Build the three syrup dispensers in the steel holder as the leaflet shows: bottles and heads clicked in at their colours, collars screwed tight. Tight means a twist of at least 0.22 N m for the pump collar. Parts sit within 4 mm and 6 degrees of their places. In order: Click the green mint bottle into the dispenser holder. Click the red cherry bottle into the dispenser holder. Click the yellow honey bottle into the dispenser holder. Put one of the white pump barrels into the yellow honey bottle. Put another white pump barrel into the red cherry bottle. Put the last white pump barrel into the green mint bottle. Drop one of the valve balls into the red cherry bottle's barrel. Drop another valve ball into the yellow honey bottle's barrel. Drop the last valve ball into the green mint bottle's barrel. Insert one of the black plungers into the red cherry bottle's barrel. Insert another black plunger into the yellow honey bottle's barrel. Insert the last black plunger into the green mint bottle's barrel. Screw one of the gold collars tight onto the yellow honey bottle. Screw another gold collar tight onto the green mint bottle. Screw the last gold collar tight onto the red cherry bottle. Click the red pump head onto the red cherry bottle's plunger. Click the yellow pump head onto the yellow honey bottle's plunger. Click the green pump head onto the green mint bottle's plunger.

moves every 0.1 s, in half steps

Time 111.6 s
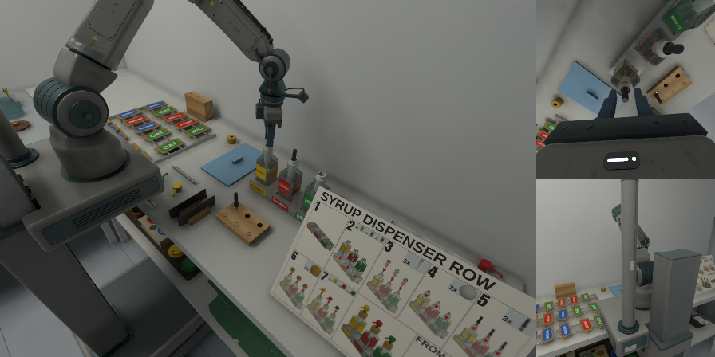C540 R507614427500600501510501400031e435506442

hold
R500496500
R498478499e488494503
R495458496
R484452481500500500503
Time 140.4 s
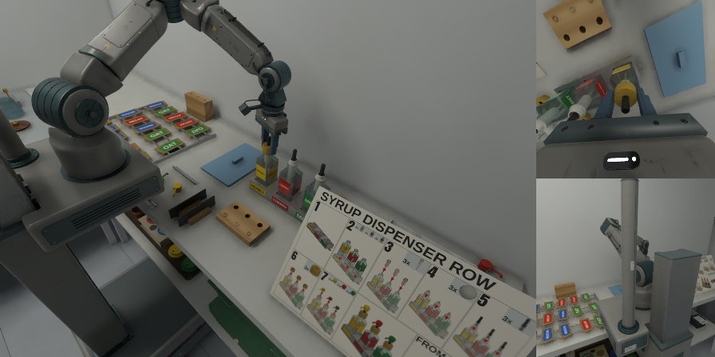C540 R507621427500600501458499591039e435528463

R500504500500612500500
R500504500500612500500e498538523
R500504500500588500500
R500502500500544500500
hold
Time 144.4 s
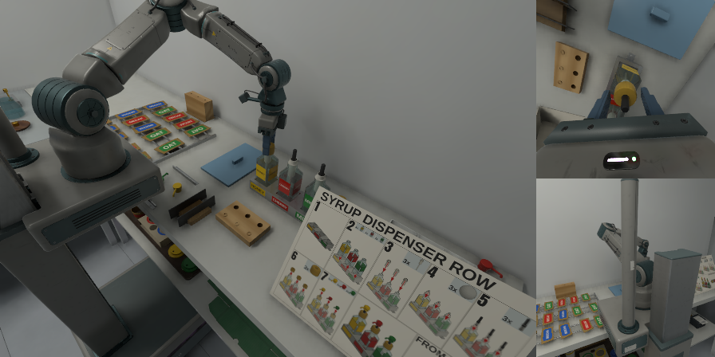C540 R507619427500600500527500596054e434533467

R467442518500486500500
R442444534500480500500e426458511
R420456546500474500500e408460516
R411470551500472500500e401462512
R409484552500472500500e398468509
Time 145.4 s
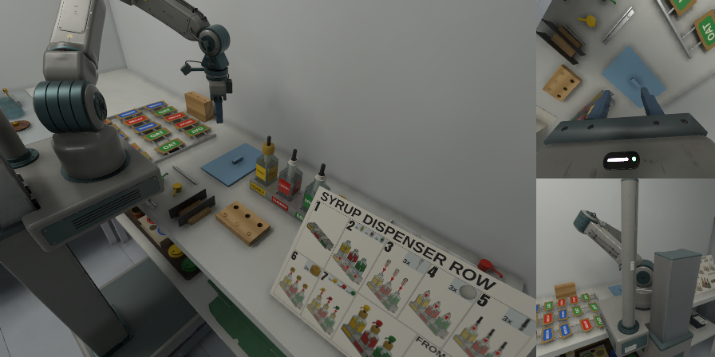C540 R463607452500600500480500598054e385517469

R408504553499472502500
R408506553500472500500
R407506551502472501500
R407508551502472501500
R409510552500472500500
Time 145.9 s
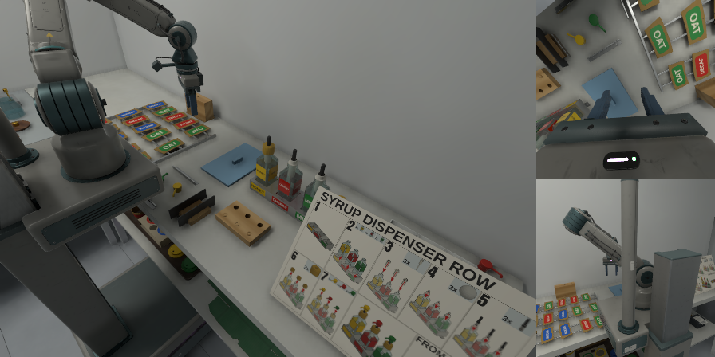C540 R438609466500600501455499589054e360515460

R409514552500474500500e420512468
R409520552499474502500
R411526551499474502500
R421534544502474501500
R436542536502478501500
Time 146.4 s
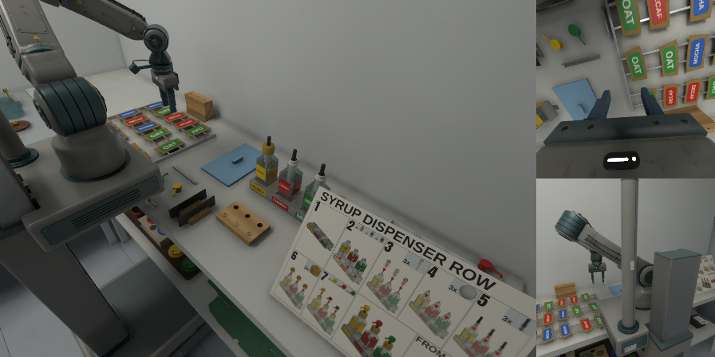C540 R415616478500600500435500576054e341518452

R460544523500484500500
R481538513500490500500
R494522504502494501500
R498508499
hold
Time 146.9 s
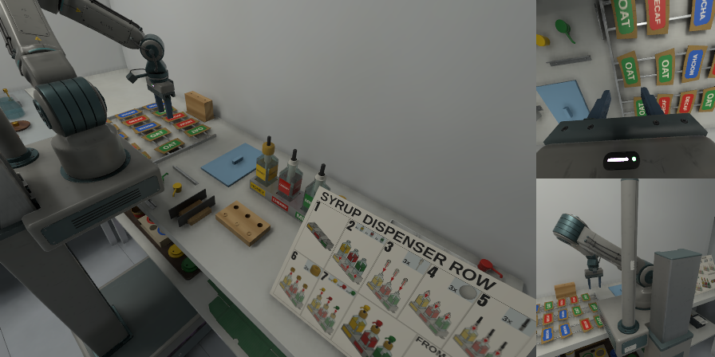C540 R410623481500600501430499571054e339521453

hold
B499500499
B495500494
B486500485
B476501473
B466501462
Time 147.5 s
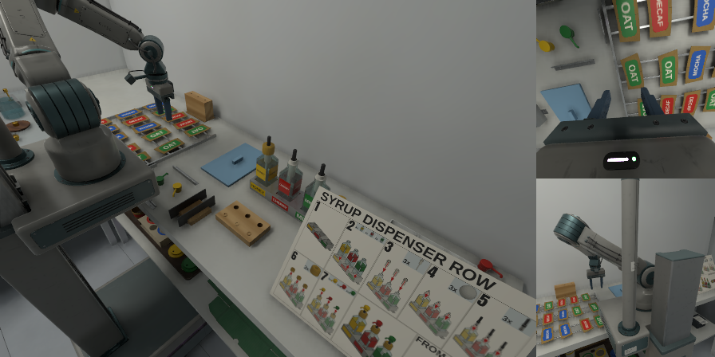C540 R411623476500600501433499574054e338521451

R501498498 B457502453
B450502446
R501498498 B444503438
B438504432
R500500498 B434505427
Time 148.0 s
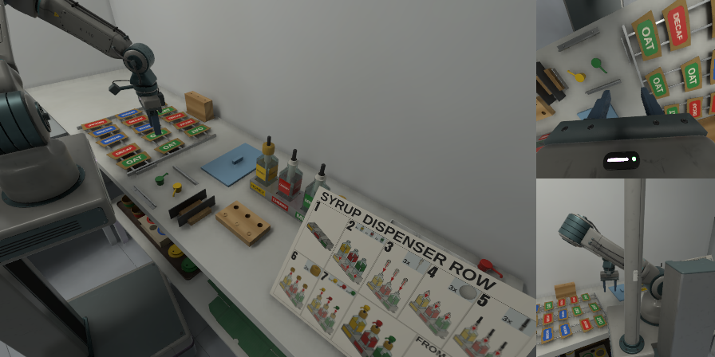C540 R410622449500600501450499587054e333521440

B432505425
B431505426
B431505426
B433505428
B437504431
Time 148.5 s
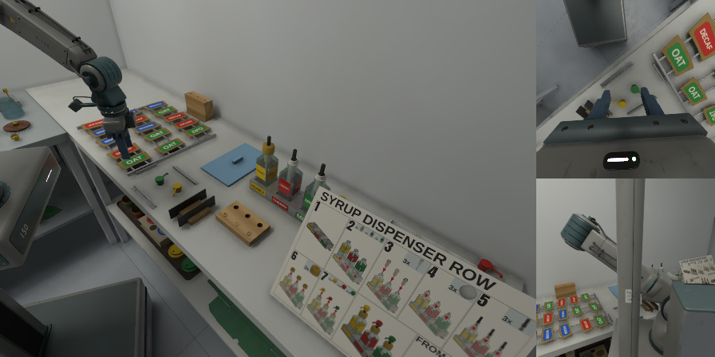C540 R398622414500600501477499597054e323521427

B443504437
B449503444
B456503452
R500500502 B464502462
B473502472
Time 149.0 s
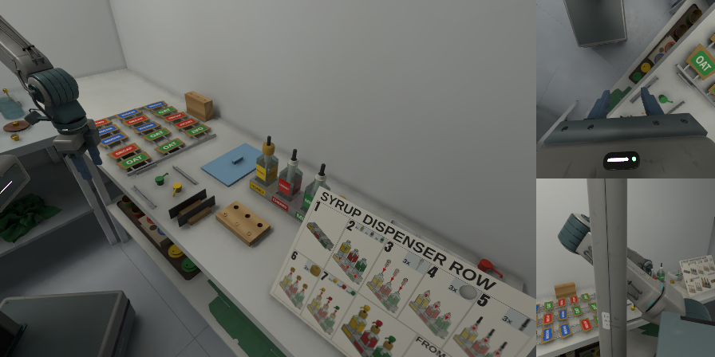C540 R384622392500600501497499600054e313521421

B482501483
R501500502
hold
hold
hold
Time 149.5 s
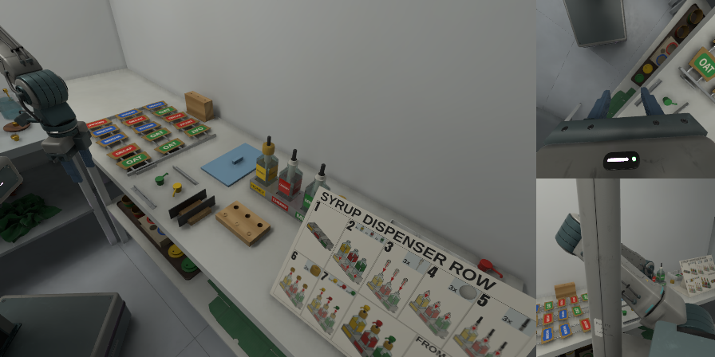C540 R382622390500600501499499600054e310521420

R499500498
hold
hold
hold
hold
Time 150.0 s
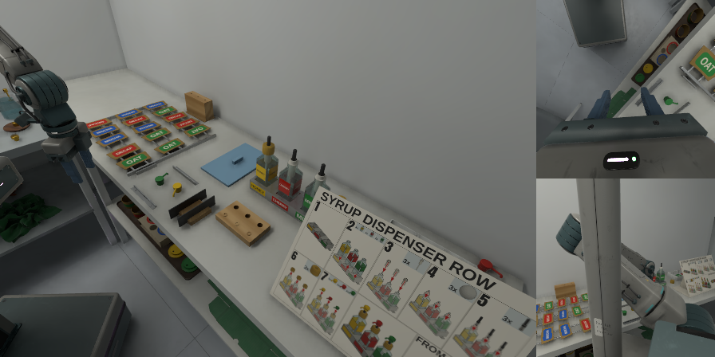C540 R382622390500600501500499600054e311521420

hold
B501500500
B505500498
B512500494
B519500489
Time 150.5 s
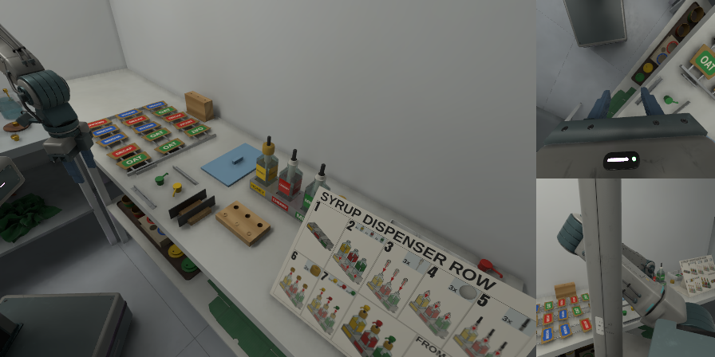C540 R384622390500600501500499600054e313521420

B525500483
B531499478
B537499475
B542498473
B547498471
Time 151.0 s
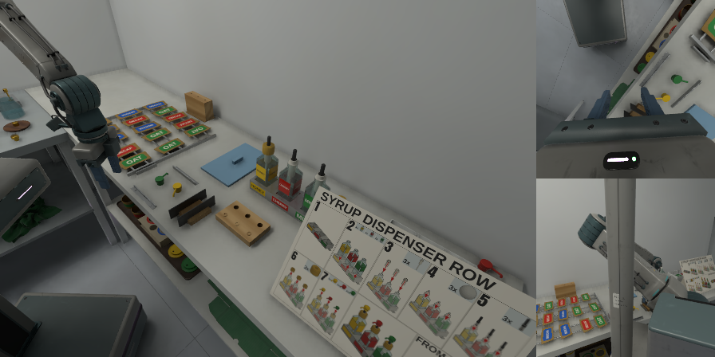C540 R404622385500600501506499600054e335521419

R501500497 B553498469
B557497469
B561497466
B564497466
B568497467
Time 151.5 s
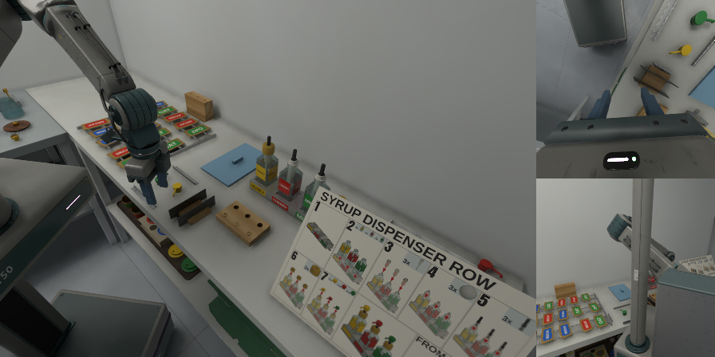C540 R440622371500600501517499598054e376521413

B570496465
B572496464
B573496466
B574497468
B574497467
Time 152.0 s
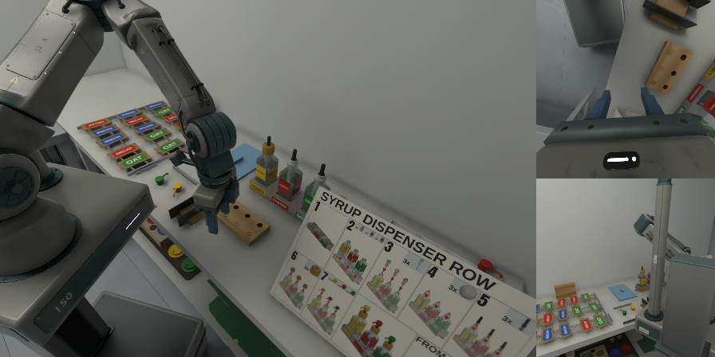C540 R481622350500600501531499595054e424521400

B574497466
B573497465
B571497466
B568497467
B565497469
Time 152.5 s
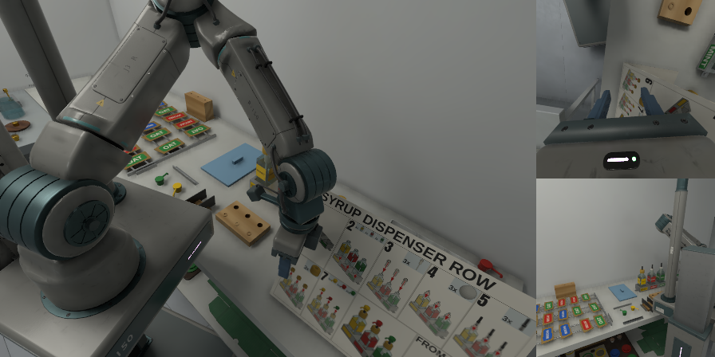C540 R520622323500600501543499590054e469521381

B562497472
B559498474
B555498476
B550498477
B545498479
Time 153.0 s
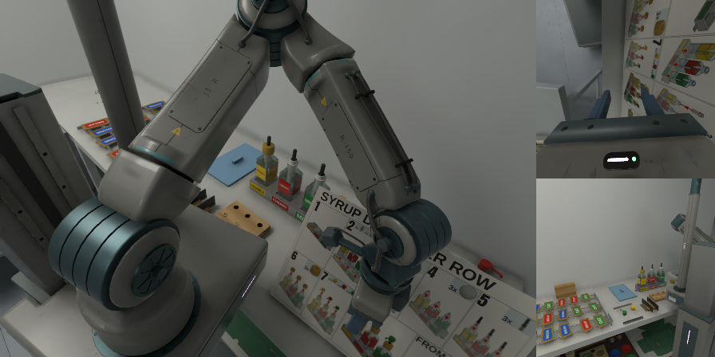C540 R548623298500600501553499585054e504521361

B539499484
R499500502 B534499488
B528499490
B521499492
B515500496
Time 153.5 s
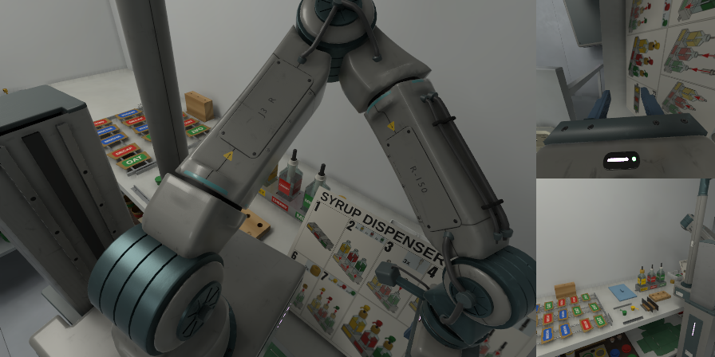C540 R562623283500600501558499582054e522521349

B508500498
hold
hold
R499498502
hold
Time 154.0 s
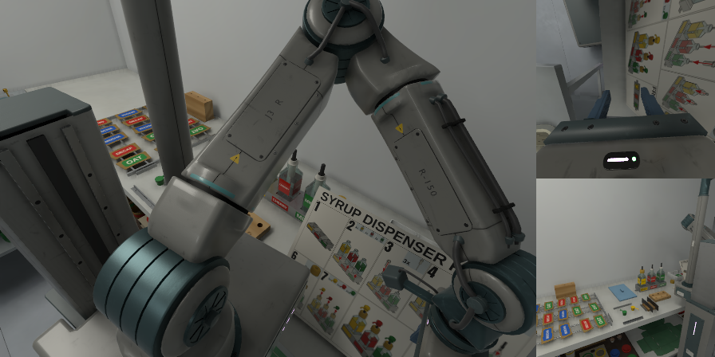C540 R563622283501600501558499582054e523521348

hold
hold
hold
hold
hold
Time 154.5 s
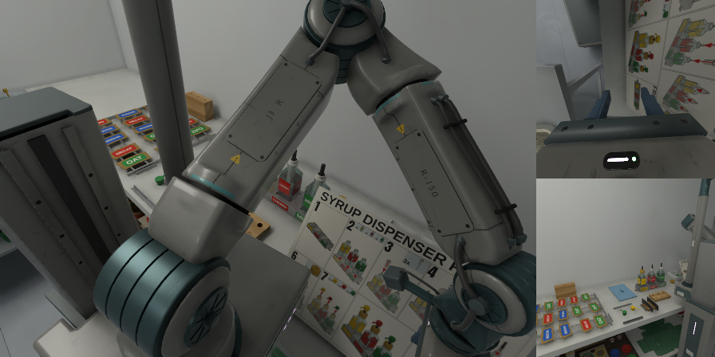C540 R563622282501600501558499581054e523521348

R499472502500492500500
R501442506500480500500
R501420516500462500500
R501410526500444500500
R502418536500430500500e428448490
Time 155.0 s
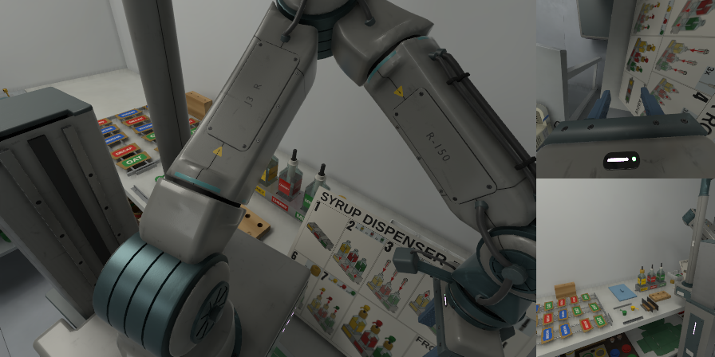C540 R564607285501600500534499594054e512511346

R503434541500422500506
R503450544500420500500
R503460544500420500500
R503468541500420500500
R504472542500420500500
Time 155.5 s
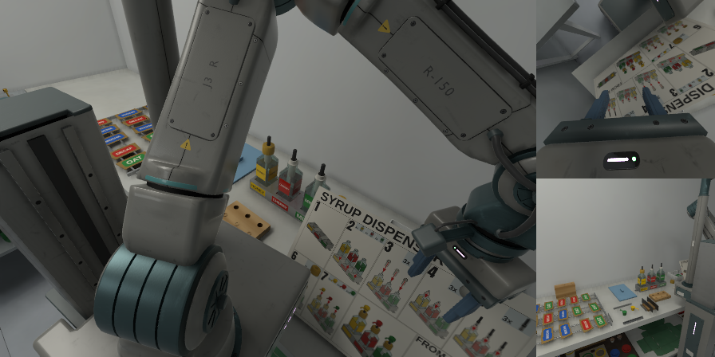C540 R564593297501600500462500592060e496499340

R503478544500422500500
R503482544500422500500
R503484544500420500500
R504486542500420500500
R503486541500420500500
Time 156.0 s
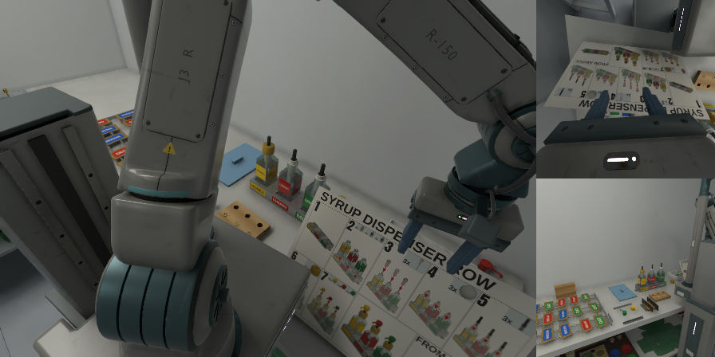C540 R565588308501600500409501542060e489491331

R501486543502420501500
R503488544502422501500
R504490542500422500500
R503492544500420500500e499490477
R503492544500420500500e502494484
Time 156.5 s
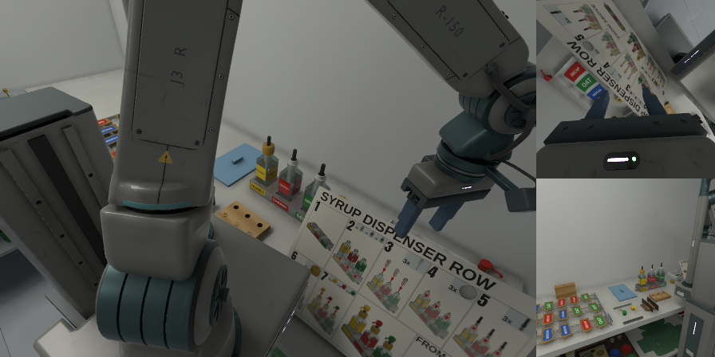C540 R566585320500600500405500469060e487487321

R504496542500420500500e505496486
R504496542500420500500e507496487
R501498543500422500500e509498491
R501500543500422500500e508500496
R503504544500420500500e512502501
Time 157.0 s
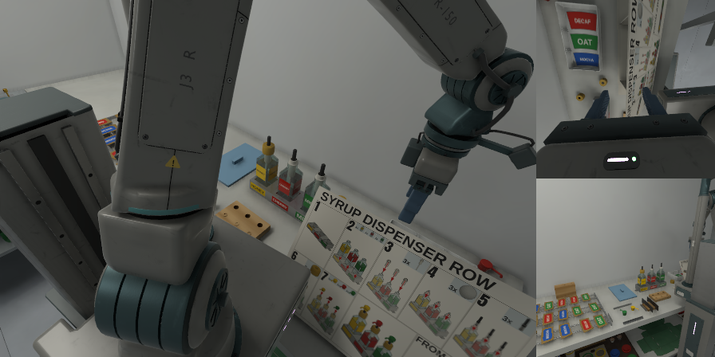C540 R567584332500600500451500413060e489486319

R503506544502420501500e512504504
R503510544502420501500e514506508
R504512542500420500500e513506509
R504514542501420498500e515506510
R501518543501420498500e515508513
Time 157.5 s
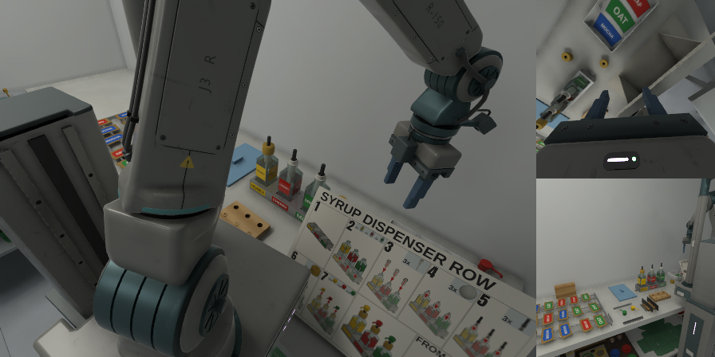C540 R568587344500600500524500403060e493488321

R503524544500420500500
R504532542500420500500
R504540542500420500500
R503546541500420500500
R501558543500420500500e531524529
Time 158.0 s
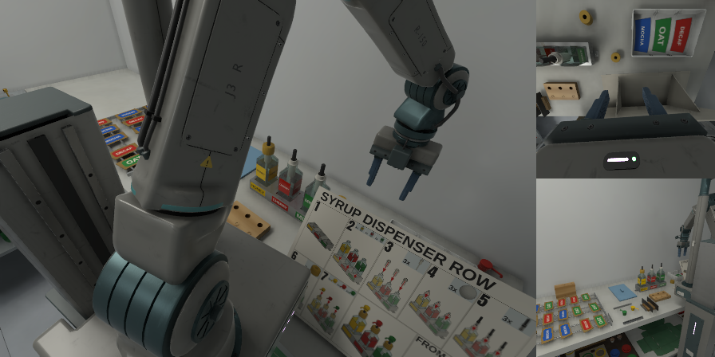C540 R568596356500600500584500446060e499492326

R503572541500420500500e534530534
R504586540502424501500e543536536
R503596534503430500500e549542535
R503604527501440498500
R500606520501450498500
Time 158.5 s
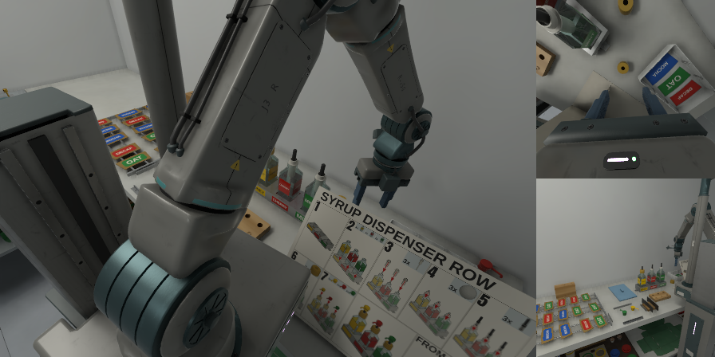C540 R569620365500600500600500510060e511502336

R501602513500460500500
R500596507500468500500
R501584506501476498500
R500570503501480498500
R500540500
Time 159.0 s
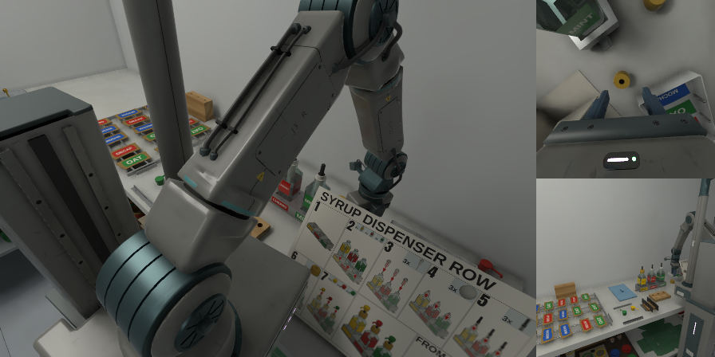C540 R569645368501600500593499538060e524515342

R499514502500496500500
hold
hold
R501498498
Re496500502
